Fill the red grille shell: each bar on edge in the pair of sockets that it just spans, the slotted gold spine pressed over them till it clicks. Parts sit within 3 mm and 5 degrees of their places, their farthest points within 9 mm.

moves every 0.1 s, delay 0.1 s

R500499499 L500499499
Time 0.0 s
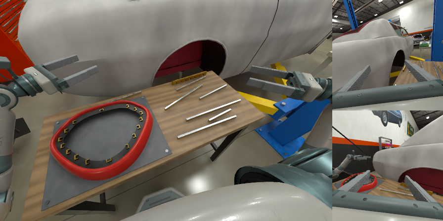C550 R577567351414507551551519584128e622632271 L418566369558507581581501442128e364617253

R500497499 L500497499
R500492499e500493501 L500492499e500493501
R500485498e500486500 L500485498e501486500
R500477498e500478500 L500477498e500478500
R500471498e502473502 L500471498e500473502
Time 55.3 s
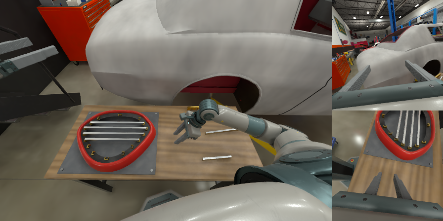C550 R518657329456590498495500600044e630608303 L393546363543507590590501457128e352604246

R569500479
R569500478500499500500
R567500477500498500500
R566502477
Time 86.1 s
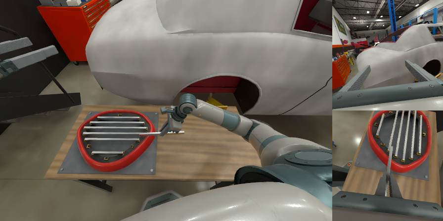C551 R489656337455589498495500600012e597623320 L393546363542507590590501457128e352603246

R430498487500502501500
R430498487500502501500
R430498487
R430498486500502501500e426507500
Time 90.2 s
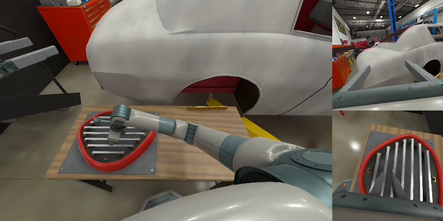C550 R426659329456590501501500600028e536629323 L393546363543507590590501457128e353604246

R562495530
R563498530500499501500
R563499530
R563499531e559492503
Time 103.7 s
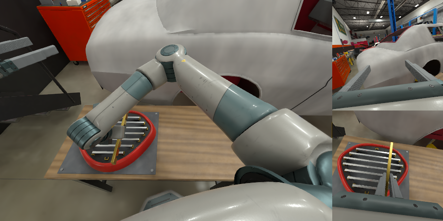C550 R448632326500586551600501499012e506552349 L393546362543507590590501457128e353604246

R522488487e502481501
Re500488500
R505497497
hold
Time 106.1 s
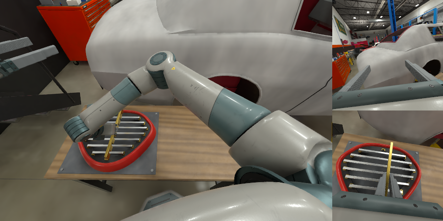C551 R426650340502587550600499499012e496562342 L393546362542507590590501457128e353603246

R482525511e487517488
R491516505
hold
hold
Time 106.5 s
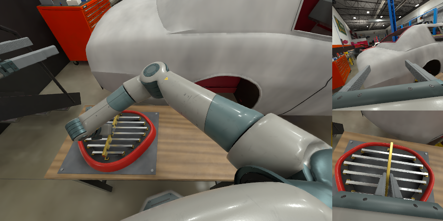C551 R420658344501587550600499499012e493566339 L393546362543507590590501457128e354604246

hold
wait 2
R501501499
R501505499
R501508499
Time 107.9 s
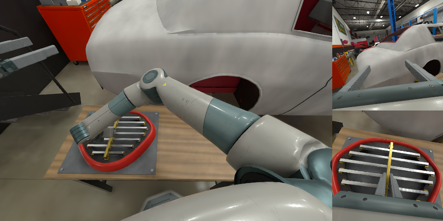C551 R420665344501587550600500499012e492571338 L393546362543507590590501457128e353603246

R501500499
hold
hold
R501503499
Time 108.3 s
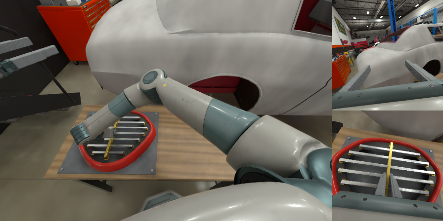C550 R420665344501586550600500499012e492572338 L393546362543507590590501457128e353604246

R501507499499500500500
R502510499498500501500
R502513499
R502516499497500500500
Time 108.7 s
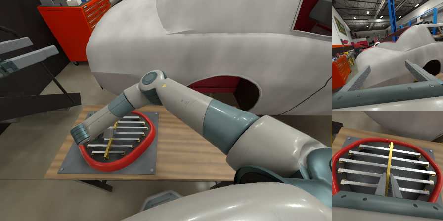C550 R419666345500586551600500499012e491572338 L393546363543507590590501457128e353604246

R502518499497500500500
R502517499497500500500
R502518499
R502519499
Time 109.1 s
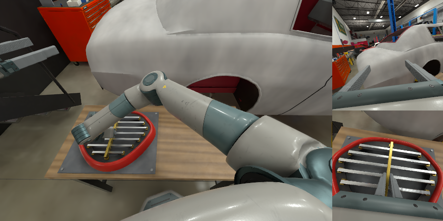C550 R419667345500586550600500499012e491573338 L393546363543507590590501457128e352604247

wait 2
R502515499
R502511499497500500500
R502506499498500500500
R502502499499500500500
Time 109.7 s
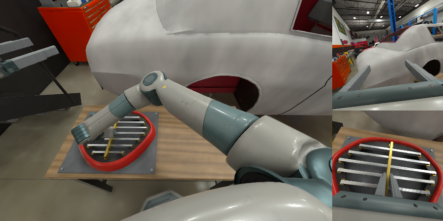C550 R419667345500586550600500499012e491573338 L393546363543507590590501457128e352604247

R502499499
R502496499500500500500
hold
hold
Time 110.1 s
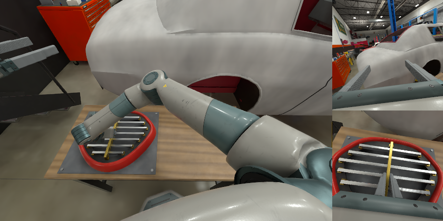C551 R420666344500587550600500499012e493572338 L393546363543507590590501457128e353603246

hold
R501497499501500500516
hold
hold
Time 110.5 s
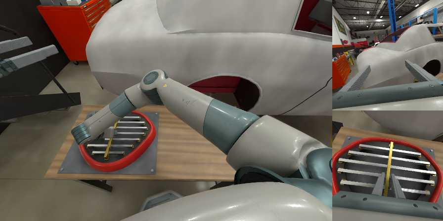C551 R420666344500586550600500499028e493572338 L393546362543507590590501457128e353603246

hold
R502492500
R502477500
R506459497e504471509
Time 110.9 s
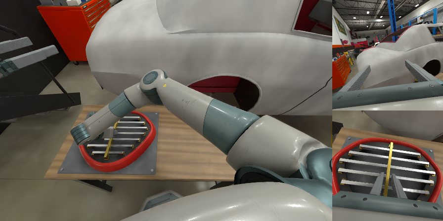C550 R420665344500586551600500499028e492572338 L393546362543507590590501457128e353603246

R513447491
R525445484
R536450476
R546457471
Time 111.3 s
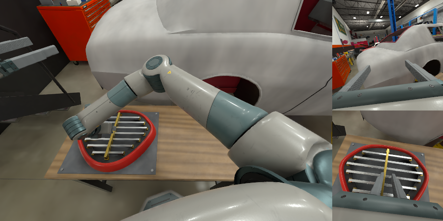C550 R425648341500586551600501499028e495561342 L393546362543507590590501457128e353604246

R551463468
R553467467
R552469467e518480510 Le501500502
R547473470e513482507
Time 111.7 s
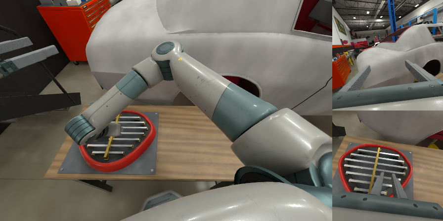C551 R441636331499586551600501500028e503552347 L393546362543507590590501457128e353604246

R539478475
R528485483
hold
R507497496
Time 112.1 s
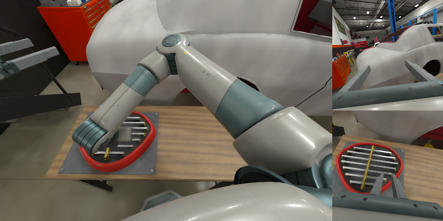C550 R453630323500586551600501499028e507548350 L393547363543507590590501457128e353604246

hold
hold
hold
hold
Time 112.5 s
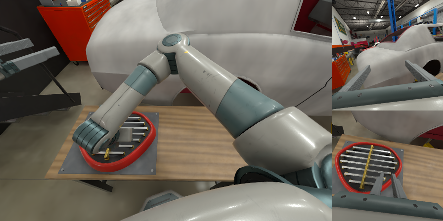C551 R453629323500586550600500499028e507548350 L393547363543507590590501457128e354604245

hold
hold
hold
hold
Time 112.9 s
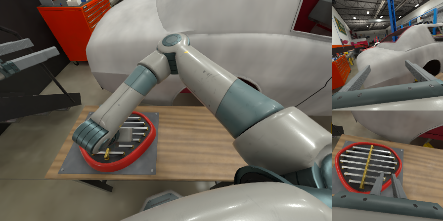C550 R453629323500586550600500499028e507548350 L393547363543507590590501457128e353604246

hold
hold
hold
hold
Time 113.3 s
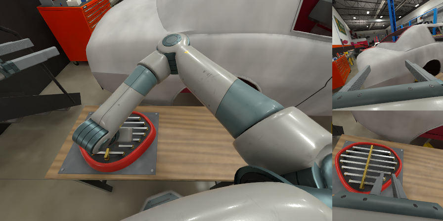C550 R453629323500586550600500499028e507548350 L393547363543507590590501457128e354604245

done
